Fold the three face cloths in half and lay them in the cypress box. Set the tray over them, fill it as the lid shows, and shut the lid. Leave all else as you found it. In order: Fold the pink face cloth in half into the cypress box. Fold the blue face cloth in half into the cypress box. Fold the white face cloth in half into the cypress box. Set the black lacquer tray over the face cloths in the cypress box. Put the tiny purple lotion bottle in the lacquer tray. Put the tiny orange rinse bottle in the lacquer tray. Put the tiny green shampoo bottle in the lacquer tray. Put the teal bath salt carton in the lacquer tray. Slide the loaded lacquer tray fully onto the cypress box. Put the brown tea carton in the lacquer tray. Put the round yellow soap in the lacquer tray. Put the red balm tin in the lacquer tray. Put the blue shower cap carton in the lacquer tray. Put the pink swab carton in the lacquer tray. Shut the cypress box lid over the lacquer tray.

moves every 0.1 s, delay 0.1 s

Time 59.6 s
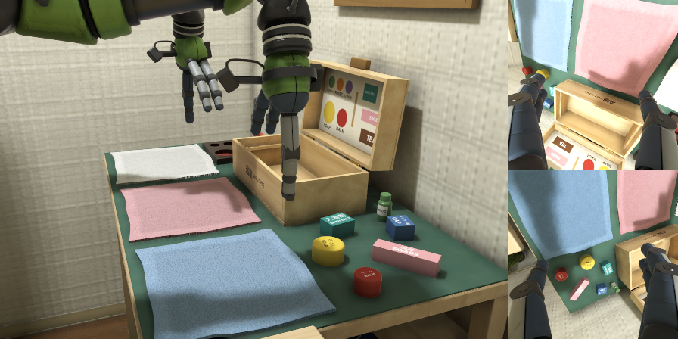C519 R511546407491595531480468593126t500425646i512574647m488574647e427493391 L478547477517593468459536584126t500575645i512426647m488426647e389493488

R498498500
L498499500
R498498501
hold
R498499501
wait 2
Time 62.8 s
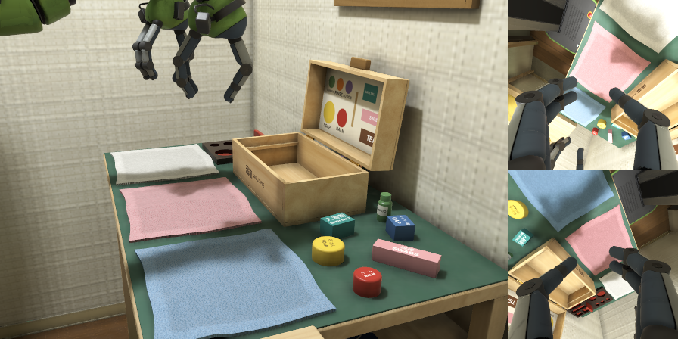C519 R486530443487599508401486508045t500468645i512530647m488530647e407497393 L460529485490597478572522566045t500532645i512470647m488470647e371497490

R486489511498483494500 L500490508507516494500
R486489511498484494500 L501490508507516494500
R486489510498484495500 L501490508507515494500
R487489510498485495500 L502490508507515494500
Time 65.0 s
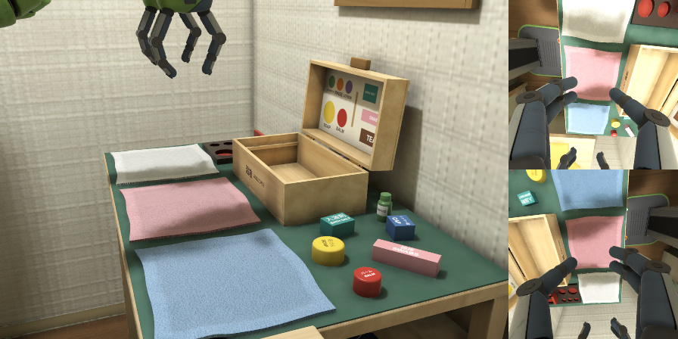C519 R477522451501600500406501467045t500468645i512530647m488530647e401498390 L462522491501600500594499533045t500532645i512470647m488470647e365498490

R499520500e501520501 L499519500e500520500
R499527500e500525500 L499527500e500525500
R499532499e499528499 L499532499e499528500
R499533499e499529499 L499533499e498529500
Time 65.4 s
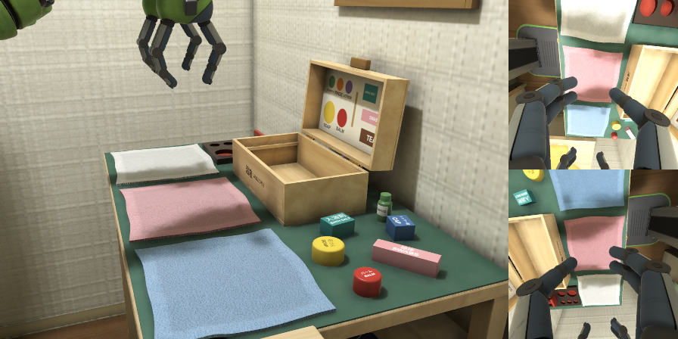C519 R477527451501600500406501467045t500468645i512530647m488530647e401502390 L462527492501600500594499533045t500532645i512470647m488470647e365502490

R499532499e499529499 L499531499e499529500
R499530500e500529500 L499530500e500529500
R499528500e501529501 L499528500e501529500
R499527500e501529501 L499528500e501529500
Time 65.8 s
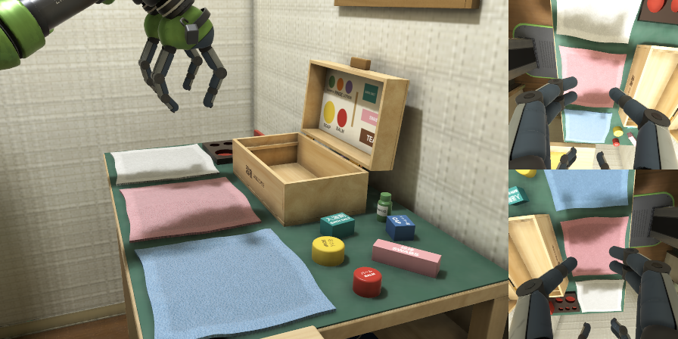C519 R477538451501600500406501467045t500468645i512530647m488530647e401513389 L462538491501600500594500533045t500532645i512470647m488470647e364513490

R499528500e501529501 L499528500e501529500
R499528500e500529500 L499528499e501529500
R499528500e500529500 L499528499e501529500
R499528499e500529500 L499528499e501529500
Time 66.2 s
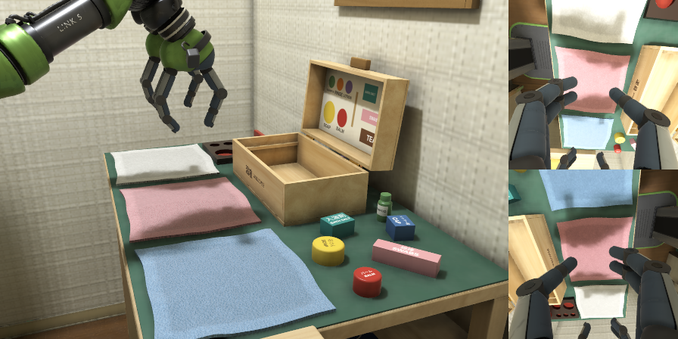C519 R477546451501600500406501467045t500468645i512530647m488530647e401520389 L462546492500600500594500533045t500532645i512470647m488470647e364520490

R499528499e500529500 L499528500e501529500
R499528499e501529500 L499528500e501529500
R499528500e501529501 L499528500e501529500
R499528500e501529501 L499528500e501529500
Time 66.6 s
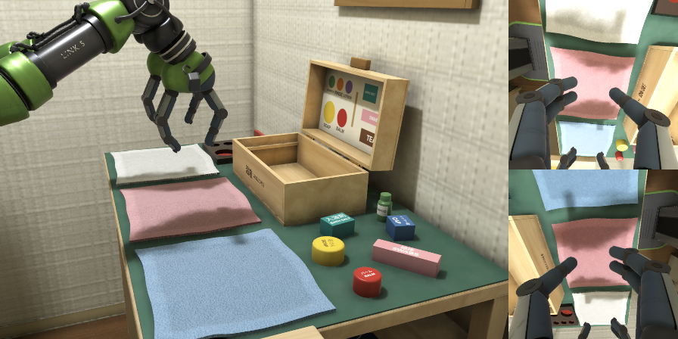C519 R477555451501600500406501467045t500468645i512530647m488530647e401529389 L462555491500600500594500533045t500532645i512470647m488470647e364529490

R499525500e502529502 L499524500e502529500
R499519500e502526502 L499519500e503526500
Re502518502 Le503518500
hold
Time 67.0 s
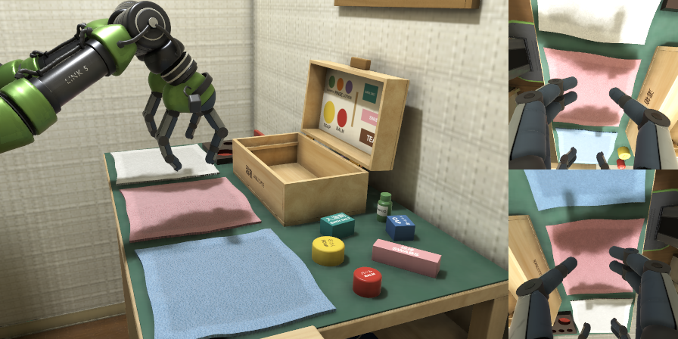C519 R477563451501600500406501467045t500468645i512530647m488530647e401538390 L462563492501600500594500533045t500532645i512470647m488470647e365538490

hold
L499501499
hold
hold
hold
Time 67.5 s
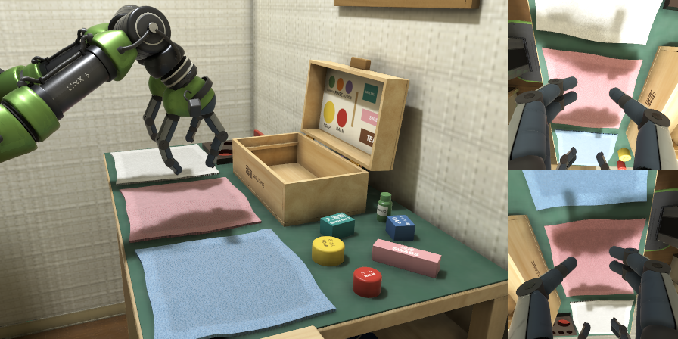C519 R477564451501600500406501467045t500468645i512530647m488530647e402540390 L462564491501600500594499533045t500532645i512470647m488470647e365540490

R500502499 L499501500
R499504499 L499503500
R499507499 L499506500
R499510499 L499510499
R499513500 L499513499
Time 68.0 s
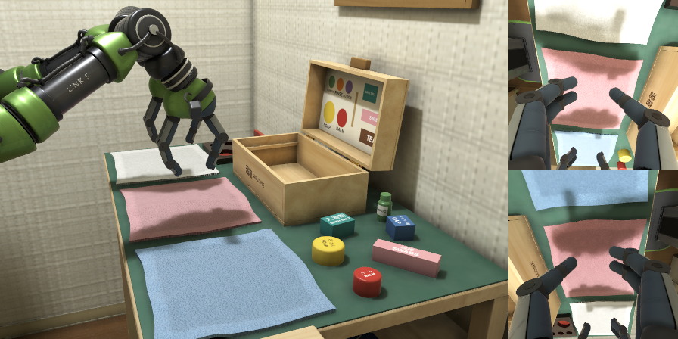C519 R477566451501600500406501467045t500468645i512530647m488530647e401540389 L462565492500600500594500533045t500532645i512470647m488470647e365540490

R499516500 L499516499
R498519500 L499519499
R498521499 L499521498
R498523499500499500500 L499523498
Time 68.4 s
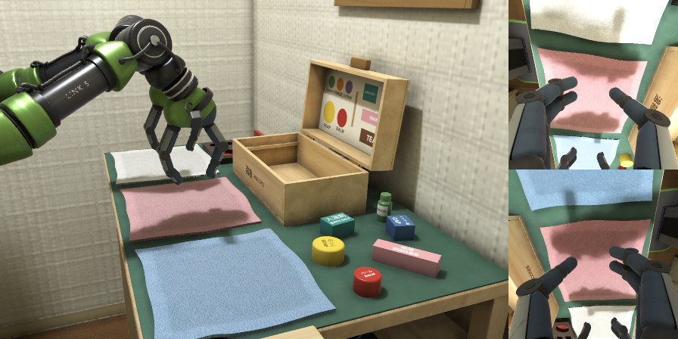C519 R477570451501600500406501467045t500468645i512530647m488530647e400540389 L462570491500600500594500533045t500532645i512470647m488470647e363540490

R498524499 L499524498
R499525499 L499525498
R499525499 L499525498
R499525499 L499524499
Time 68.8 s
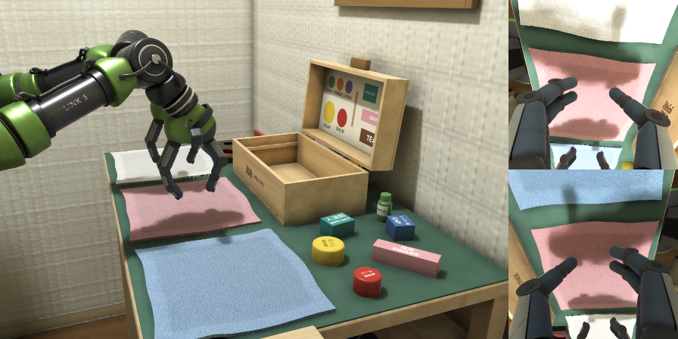C519 R476577451500600500406500466045t500468645i512530647m488530647e399540387 L462577491500600500594500533045t500532645i512470647m488470647e361540491

R498523499 L499523499
R498522500 L499522499500500500500
R498520500 L499520499
R499518500 L498518499
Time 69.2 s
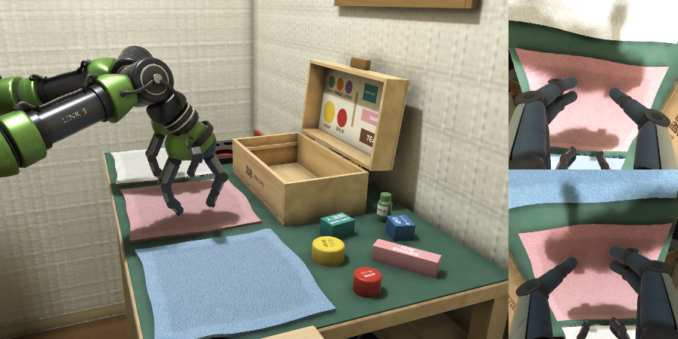C519 R476585451500600500406500466045t500468645i512530647m488530647e397540386 L462584491500600500594500533045t500532645i512470647m488470647e360540491

R499515500 L499515499
R499511500 L499512499
R499508500 L499508499
R499504499500500501500
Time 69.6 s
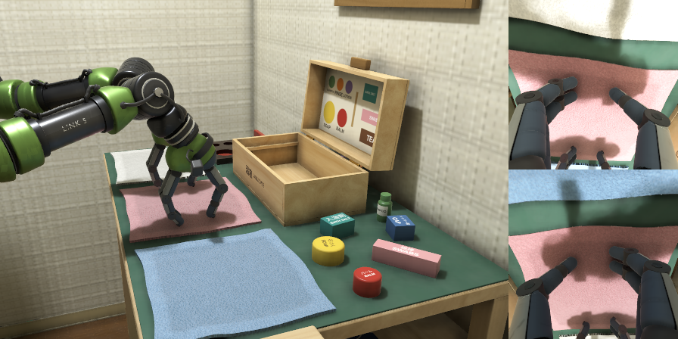C519 R476590451501600500406500466045t500468645i512530647m488530647e397540385 L462590490500600500594500533045t500532645i512470647m488470647e359540491

hold
hold
Rt500501500
hold
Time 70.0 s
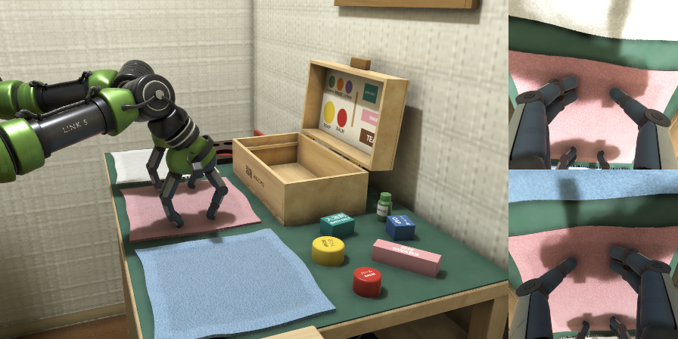C519 R476590451500600500406500466045t500468645i512530646m488530647e397540386 L462590490500600500594500533045t500532645i512470646m488470646e359540491

hold
R499502499 L499502500i500499500m500499500
R499503499
L499503500t500499501
R499504499
Li500498501
Lm500499501
Rm500501500
Lm500499501
Rt500501501
Ri500501501
Rt500504500i500497500m500497500 Lt500494499i500503500m500504500
Rt500506499i500495500m500496500 Li500505500m500505500
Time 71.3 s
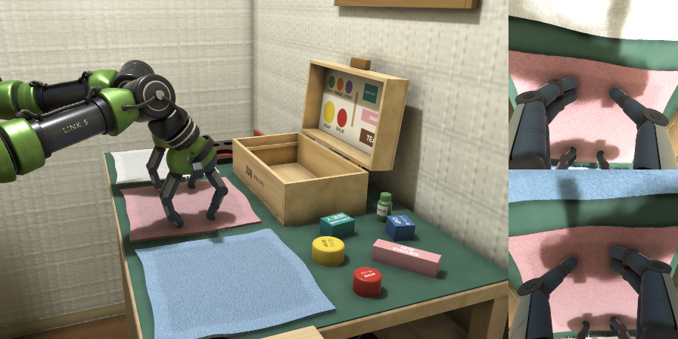C519 R476590451500600500406500466045t500469646i512531646m488531646e397540386 L462590490501600500594499533045t500531646i512470647m488470647e360540491

R499504499500500500500
Rt500501500m500495500 Lt500495500i500505500m500505500
Ri500495500 Lt500495500i500505500m500505500
Rm500495500 Li500505500m500505500
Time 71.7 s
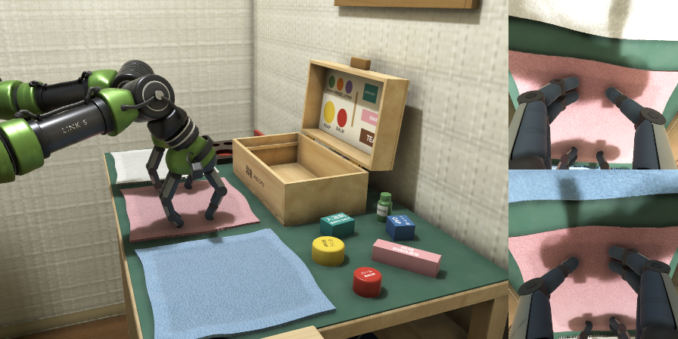C519 R476590451500600500406500466042t500470646i512529646m488529647e397540386 L462590490500600500594500533037t500525645i512472647m488472647e360540491

R500503500t500507498i500496499m500496499 Lt500495500i500505500m500505500
Rt500520493i500486496m500486496 Lt500495500i500505500m500506500
Rt500531487i500476492m500476492 Lt500495500i500506500m500501500
Rt500530486i500474491m500474491 Lt500494500i500501500
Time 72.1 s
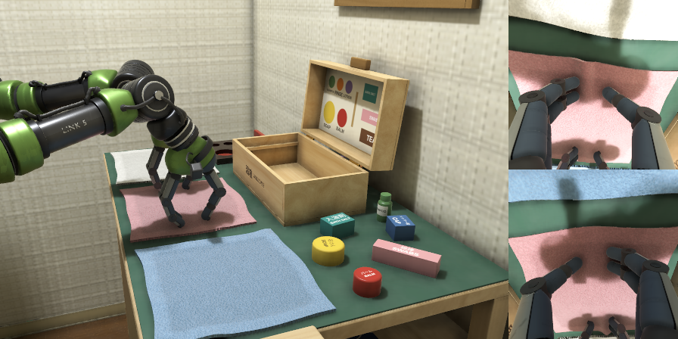C519 R476591451500600500406500466025t500481642i512523645m488524645e397540386 L462590490500600500594500533031t500521646i512473647m488473647e360540491

Rt500520491i500480494m500479493 Lt500494500
Rt500514495i500486496m500484495 Lt500494499
Ri500486496m500484495 Lt500494499
Rt500515493i500485494m500483494 Lt500494500i500502500m500502500
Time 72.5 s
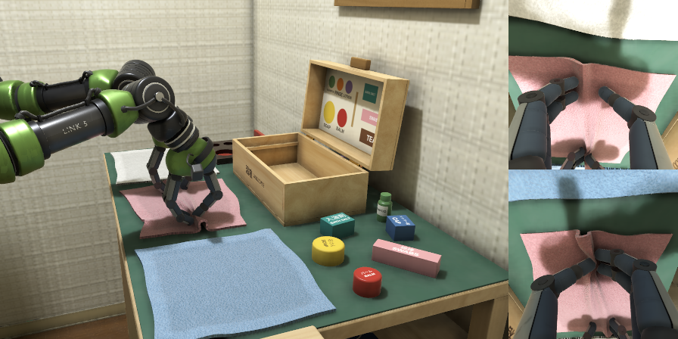C519 R476591451500600500406500466000t500495638i512510642m488512643e397540386 L462590490500600500594500533027t500515646i512471647m488471647e360540491

R500501499t500516491i500484493m500482492 Lt500495500
Rt500517491i500483493m500481492 L500503500t500495500
Lt500494500
Lt500494500
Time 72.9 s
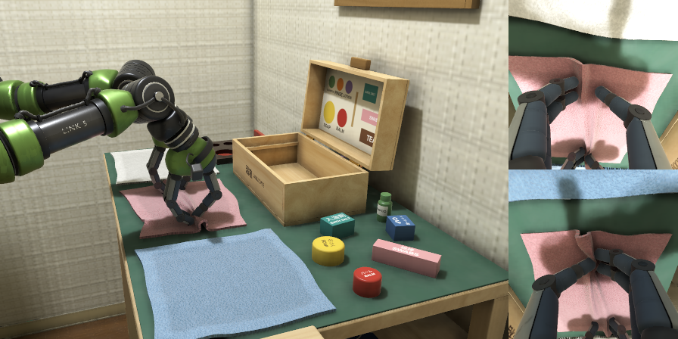C519 R476591451500600500406500466000t500495639i512510643m488511644e397540386 L462590490500600500594500533022t500511646i512471647m488471647e360540491

Rt500518490i500482492m500480491 Lt500493499
Lt500493499
Rt500519490 Lt500487493i500511497m500511497
Lt500477485i500522493m500522493
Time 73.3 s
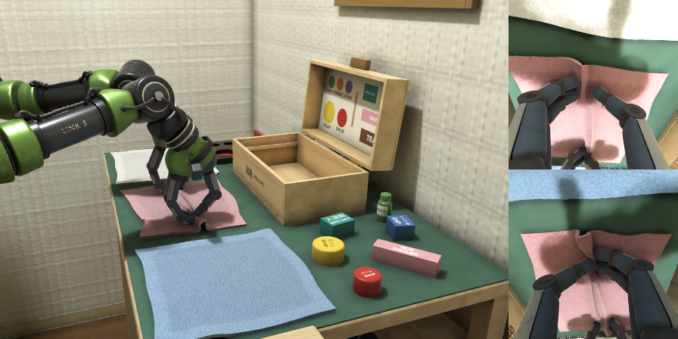C519 R476591451500600500406500466000t500495640i512509644m488511644e397540386 L462590490500600500594500533017t500505646i512471647m488471647e360540491

Rt500519489 Lt500471478i500529489m500529489
Ri500481491m500479491 Lt500479484i500524491m500523491
Lt500480485i500522492
Rt500519489m500479490 Lm500522492
hold
Rt500520488
hold
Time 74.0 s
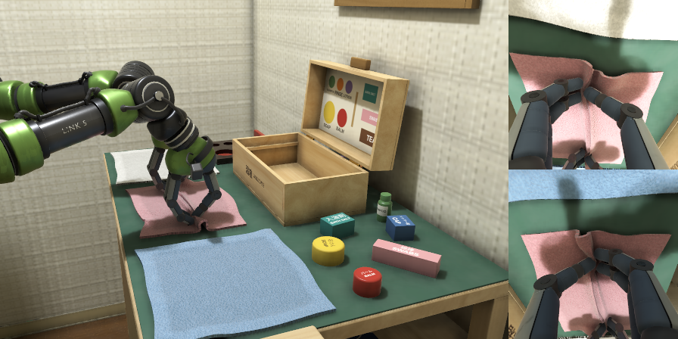C519 R476591451500600500406500466000t500495640i512510644m488511645e397540386 L462591490500600500594500533001t500496640i512478645m488478645e360540491

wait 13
R500500499 L500499500
R500499499 L500498500
R500496499 L500495500
R500493500 L500492501
R500490500 L500489500
R499487500m500479490 L499487500
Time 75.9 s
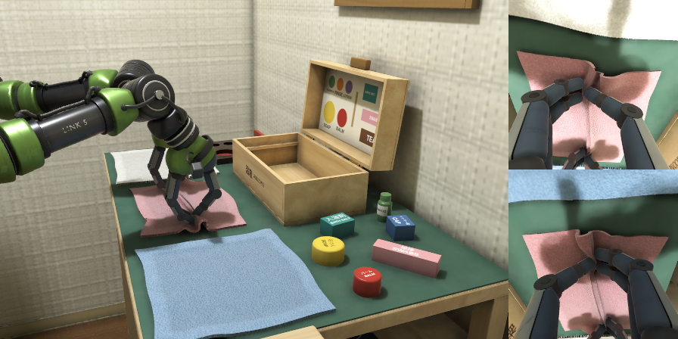C519 R476590451500600500406500466000t500495640i512509644m488511645e397540386 L462590490500600500594500533000t500496640i512479645m488479645e359540491

R499485499 L499485500
R499483499i500481490 L499484500
R499482499 L499482500
R500481499 L499481500
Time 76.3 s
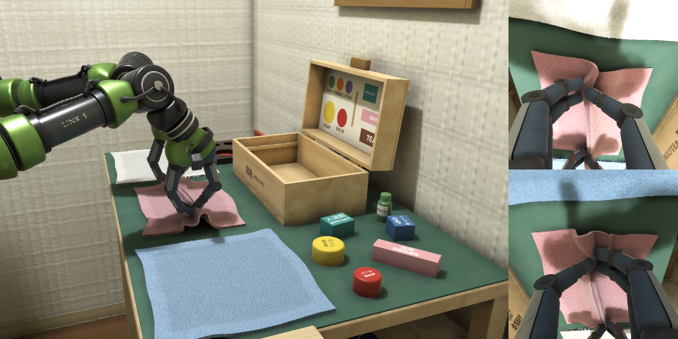C519 R476585451500600500406500466000t500495640i512509644m488510645e397540386 L462585490500600500594500533000t500496640i512478645m488479645e360540491

R500479500 L499479500
R500478500 L499478500
R499477500 L499477500
R499477499 L499476500
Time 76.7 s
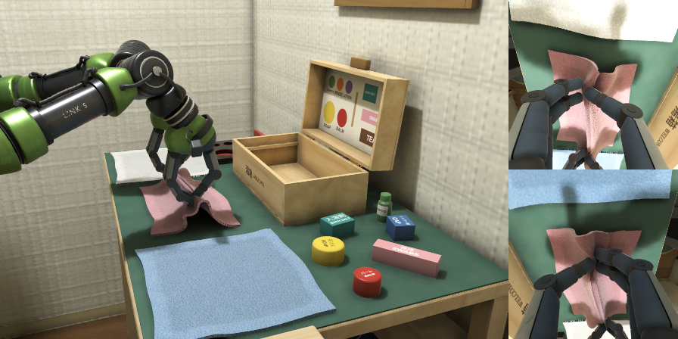C519 R476580451500600500406500466000t500495640i512509644m488510645e398540387 L462580490500600500594500533000t500496640i512478645m488479645e361540491

R499476499 L500476500
R500476499 L500476500
R501475500 L501476500
R502475500 L501475501
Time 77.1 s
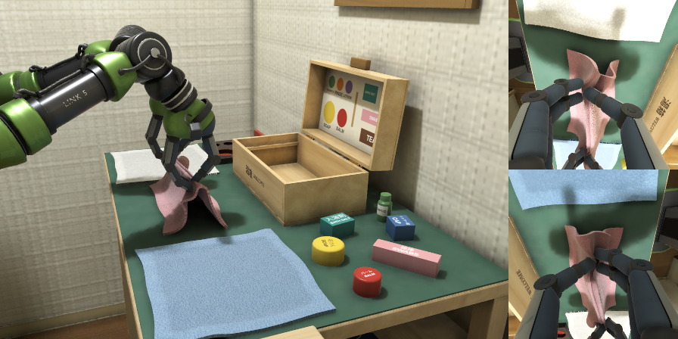C519 R476573451500600500406500466000t500495640i512509644m488510645e399540388 L462573490500600500594500533000t500496640i512479645m488479645e362540490

R503475501 L502475501
R503476501 L503475502
R503477501 L503476502
R503477501 L503477502
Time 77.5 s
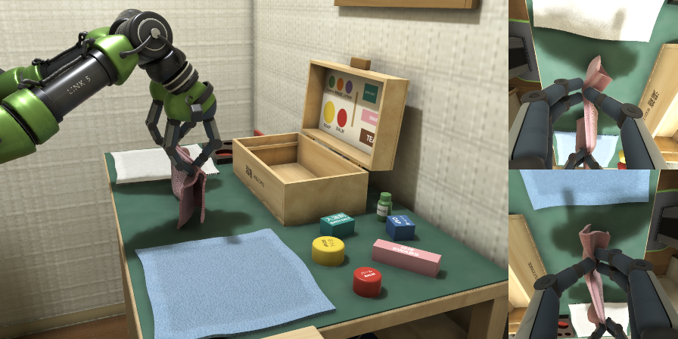C519 R477564451500600500406500466000t500495640i512509644m488510645e402540391 L463564490500600500594500533000t500496640i512479645m488479645e367540490

R504478501 L504478501
R504479501 L503479501
R504480501 L504481501
R504481501 L504481502
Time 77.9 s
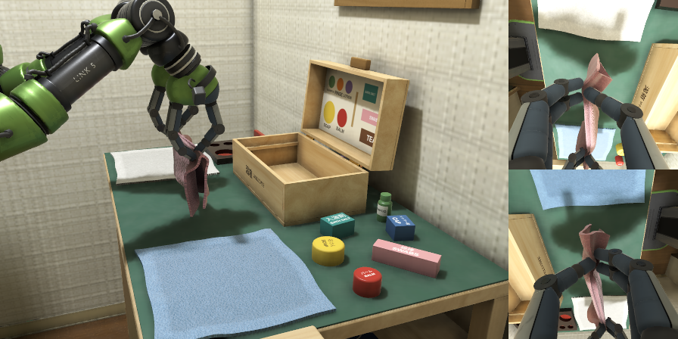C519 R478559452500600500406500466000t500495640i512509644m488510645e405540393 L464558491500600500594500533000t500496640i512479645m488479645e370540490

R504483501 L503483502
R504484501 L503484502
R503487501 L503487501
R502489501 L502489501
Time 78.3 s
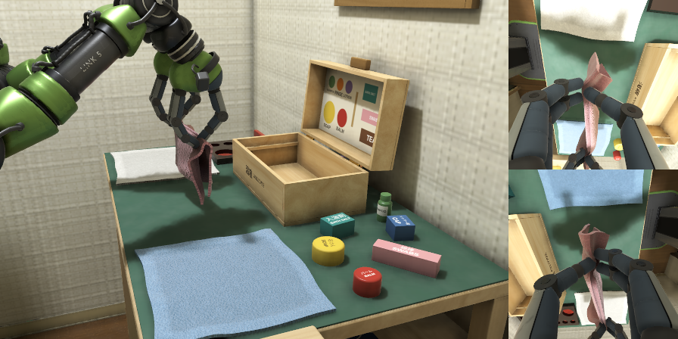C519 R480553452500600500406500466000t500495640i512509644m488510645e408539395 L466553491500600500594500534000t500496640i512479645m488479645e374539490

R502491501 L501491501
R501493500 L501493500
L500495500
L500497500
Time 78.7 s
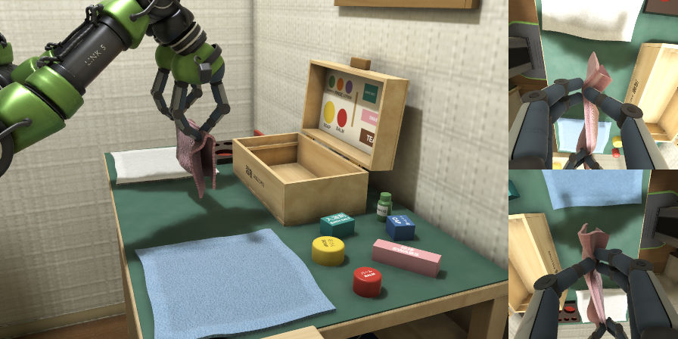C519 R481550453500600500406500466000t500495640i512509644m488510645e410539397 L467550492500600500594500533000t500496640i512478645m488479645e376539490

hold
hold
R499499500
hold
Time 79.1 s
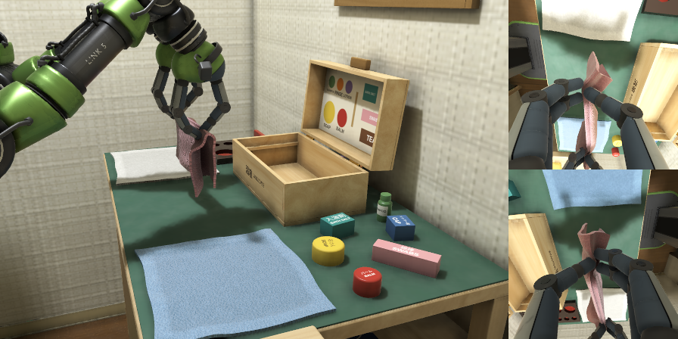C519 R481550453500600500406500466000t500495640i512509644m488510645e410539397 L467550492500600500594500533000t500496640i512479645m488479645e377539490

hold
hold
hold
hold
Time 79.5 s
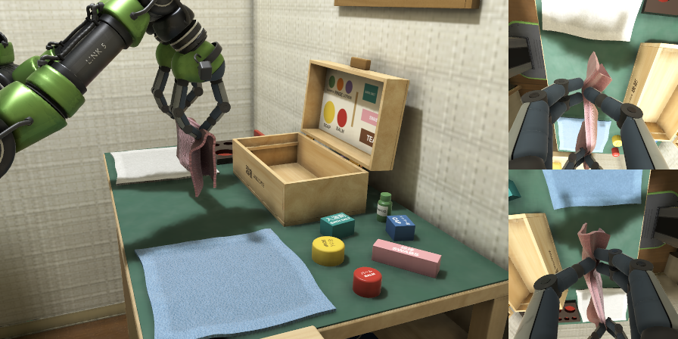C519 R481550453500600500406500466000t500495640i512509644m488510645e410539397 L467550492500600500594500533000t500496640i512479645m488479645e377539490

hold
hold
hold
hold
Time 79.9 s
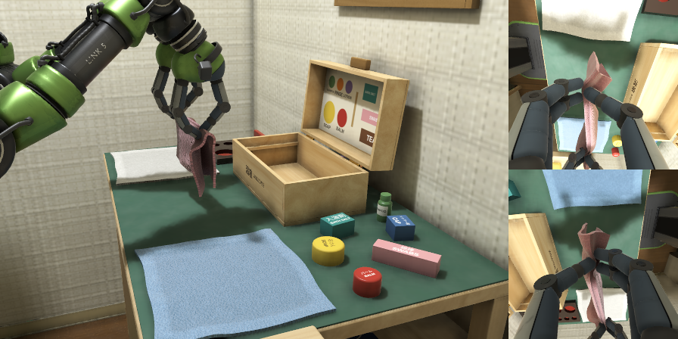C519 R481550453500600500406500466000t500495640i512509644m488510645e410539397 L467550492500600500594500533000t500496640i512479645m488479645e377539490

hold
hold
hold
hold
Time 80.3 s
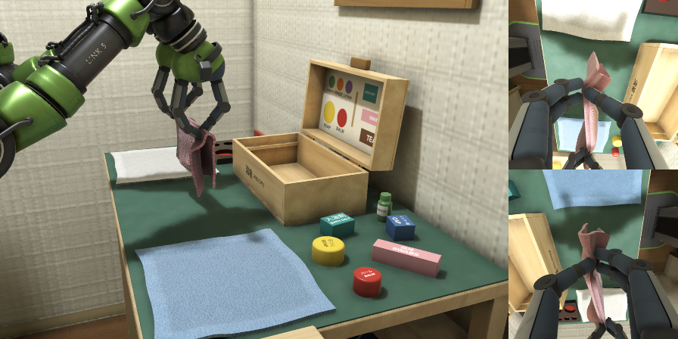C519 R481550453500600500406500466000t500495640i512509644m488510645e410539397 L467550492500600500594500533000t500496640i512479645m488479645e377539490

hold
hold
R501499500 L501499500
R503499501 L503499501
R505499501 L505499502
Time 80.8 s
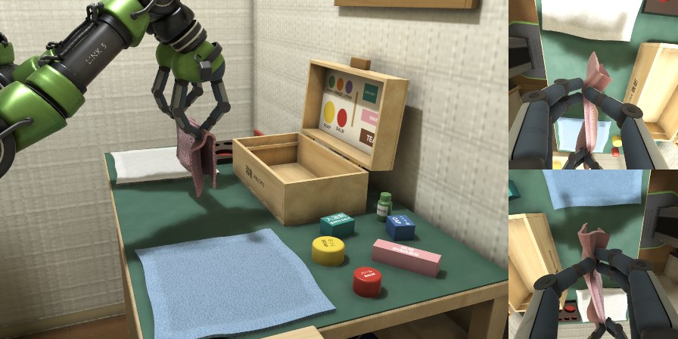C519 R481550453500600500406500466000t500495640i512509644m488510645e410539397 L467550492500600500594500533000t500496640i512478645m488479645e377539490

R507500502500500499500 L507500503
R509500502 L508500503
R510500503 L510500504500500499500
R512499503501500499500 L511499504
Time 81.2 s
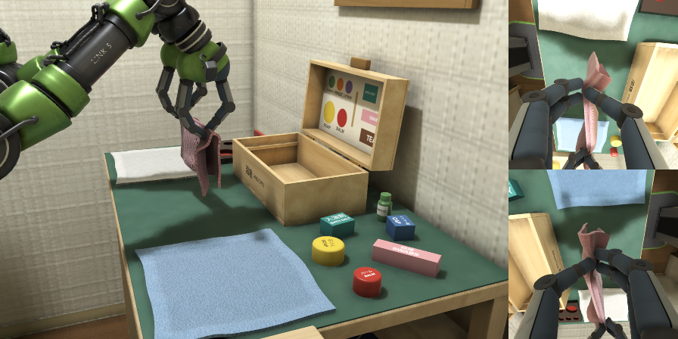C519 R483550454500600500406500466000t500495640i512509644m488510645e411539398 L469550493500600500594500533000t500496640i512478645m488479645e378539490

R513499504 L513499505501500499500
R514499504 L514499505501500499500
R515499505500500498500 L515499505
R516500505 L516499505501500498500
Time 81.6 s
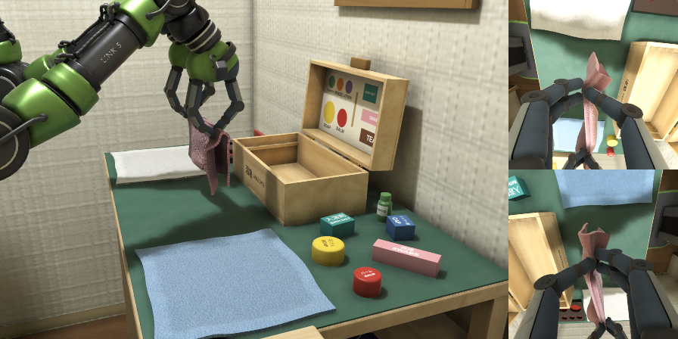C519 R487550455501600501406501466000t500495640i512509644m488510645e413538400 L474550494501600500594499534000t500496640i512479645m488479645e382538490

R517500506500500498500 L517500506
R518500506 L518500506
R519500506501500498500 L518500507500500498500
R519500506 L519500507
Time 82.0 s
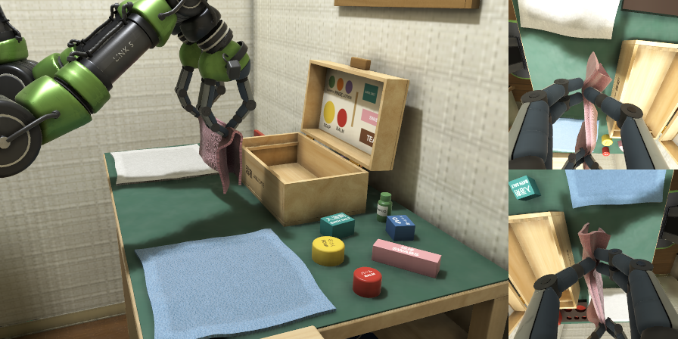C519 R493550457502600501406502466000t500495640i512509644m488510645e417537402 L479550496502600501594498533000t500496640i512479645m488479645e386537490

R520500506501500498500 L520500507501500498500
R520500507 L520500507501500498500
R521501507501500498500 L521501507
R521501507 L521501507501500498500
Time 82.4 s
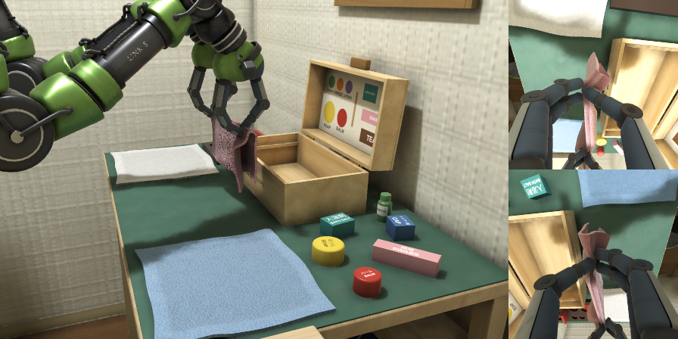C519 R500550459504600501406504466000t500495640i512509644m488510645e421535405 L487550498504600502594496533000t500496640i512479645m488479645e391535491

R521501507501500498500 L521501508
R521501507 L521501508501500498500
R521501508501500498500 L522501508
R522502508501500497500 L521502508501500497500
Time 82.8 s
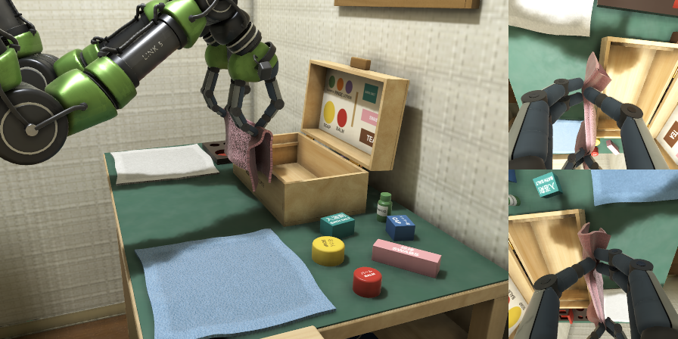C519 R506551461505600502406506466000t500495640i512509644m488510645e424534407 L493551500505600502594494534000t500496640i512479645m488479645e395534491

R522504508501500497500 L522503508
R521507507501500496500 L521507508501500496500
R521510507501500496500 L521509507501500496500
R520513507501500496500 L521512507501500496500
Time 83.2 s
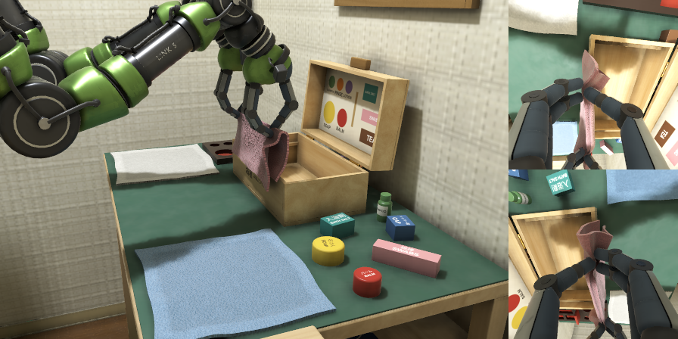C519 R513553464508600503406509466000t500495640i512509644m488510645e428533409 L500552503508600503594491533000t500496640i512479645m488479645e399532492

R520515507501500497500 L520515507501500496500
R520516507501500497500 L520516508
R520517507501500496500 L519517508501500496500
R519517507502500496500 L519517507
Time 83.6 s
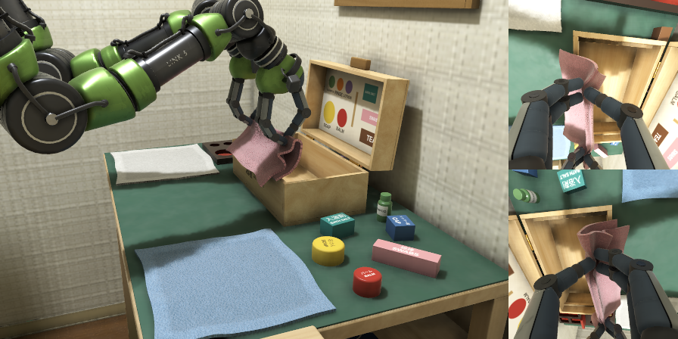C519 R520557466511599504407512466000t500495640i512509644m488510645e430531410 L506557505511599504594488533000t500496640i512479645m488479645e401531493

R518517507 L518517507502500496500
R518516506502500497500 L518516506
R517516506501500497500 L517516506502500496500
R517516506501500496500 L517516506
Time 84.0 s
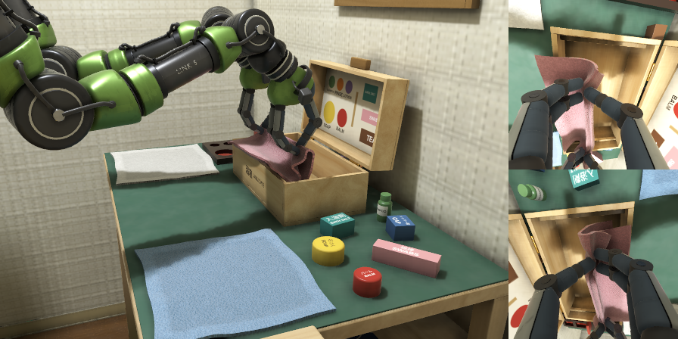C519 R526563468514599505407515466000t500495640i512509644m488510645e432530411 L512562507514599505593485533000t500496640i512479645m488479645e403530493

R516516506 L516516506501500497500
R516516505501500497500 L516516506501500497500
R515515505501500497500 L515515506501500497500
R514515505501500497500 L514515505501501497500
